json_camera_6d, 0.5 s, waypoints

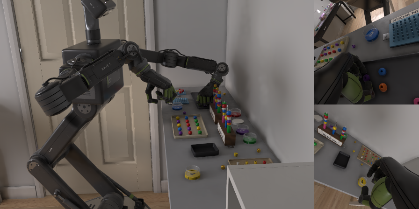R 16 0 1253, 4 94 34, 100 -1 -9, 13, tips 17 27 106, 18 67 107, 7 44 74, -10 40 66, -21 39 60. L 261 13 1894, 4 94 33, 85 -21 48, 11, tips 18 -28 107, 17 -65 108, 6 -43 74, -10 -40 66, -22 -39 59. Base. Camera 660, -4 -94 -34
{"right": {"position": [0.016, 0.000, 1.253], "rotation": [0.083, -0.344, 0.935, 0.996, -0.012, -0.093], "gripper": 0.013, "thumb": [0.017, 0.027, 0.106], "index": [0.018, 0.067, 0.107], "middle": [0.007, 0.044, 0.074], "ring": [-0.010, 0.040, 0.066], "little": [-0.021, 0.039, 0.060]}, "left": {"position": [0.261, 0.013, 1.894], "rotation": [-0.526, -0.263, 0.809, 0.849, -0.212, 0.484], "gripper": 0.011, "thumb": [0.018, -0.028, 0.107], "index": [0.017, -0.065, 0.108], "middle": [0.006, -0.043, 0.074], "ring": [-0.010, -0.040, 0.066], "little": [-0.022, -0.039, 0.059]}, "base": [0.000, 0.000, 0.000]}

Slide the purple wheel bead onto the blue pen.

{"right": {"position": [0.016, 0.001, 1.253], "rotation": [0.083, -0.344, 0.935, 0.996, -0.013, -0.093], "gripper": 0.013, "thumb": [0.017, 0.027, 0.106], "index": [0.018, 0.067, 0.107], "middle": [0.007, 0.044, 0.074], "ring": [-0.010, 0.041, 0.065], "little": [-0.021, 0.039, 0.060]}, "left": {"position": [0.261, 0.013, 1.894], "rotation": [-0.527, -0.262, 0.809, 0.849, -0.213, 0.484], "gripper": 0.004, "thumb": [0.018, -0.033, 0.107], "index": [0.019, -0.059, 0.108], "middle": [0.006, -0.044, 0.074], "ring": [-0.010, -0.040, 0.065], "little": [-0.021, -0.039, 0.059]}, "base": [0.000, 0.000, 0.000]}
